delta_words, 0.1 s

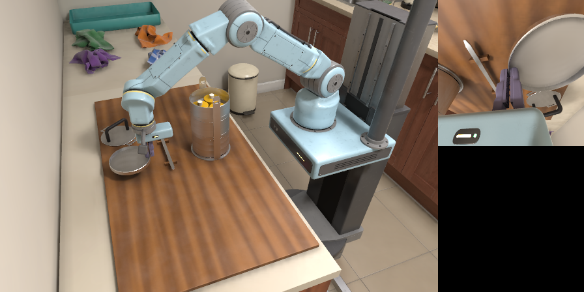R -217 638 769, 0 100 0, -94 0 -34, 3. Base. Camera 1544, 0 62 78, 100 0 0

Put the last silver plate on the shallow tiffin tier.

R right 7 up 51 away 3 tipaway 0 close 3 B500500500
